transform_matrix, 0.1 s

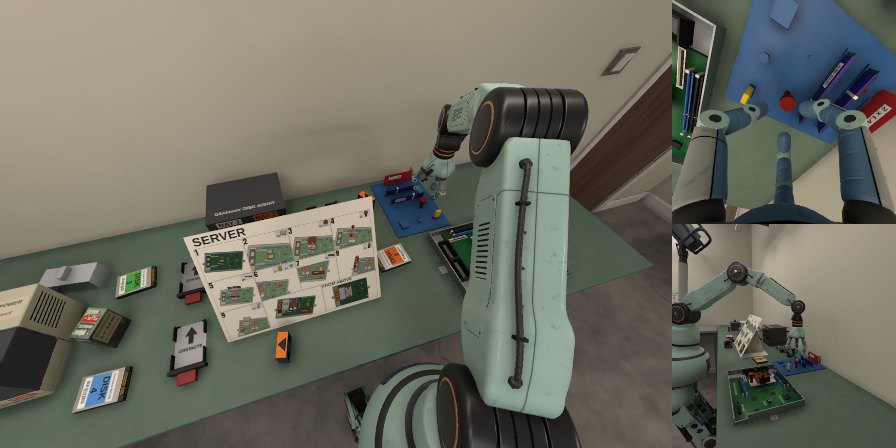R 540 -276 96, -1 -1 -100, 100 -1 -1, 42, tips 0 -29 147, 25 14 146, -25 15 147. Base. Camera 43 190 695, 59 -17 -79, -27 -96 0
matrix: 0.005 1.000 -0.010 0.540 1.000 -0.005 -0.011 -0.276 -0.011 -0.010 -1.000 0.096; gripper: 0.042; thumb: 0.000 -0.029 0.147; index: 0.025 0.014 0.146; middle: -0.025 0.015 0.147
base: 0.000 0.000 0.000

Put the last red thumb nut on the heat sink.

matrix: -0.003 1.000 0.001 0.544 1.000 0.003 -0.005 -0.275 -0.005 0.001 -1.000 0.079; index: 0.025 0.014 0.147
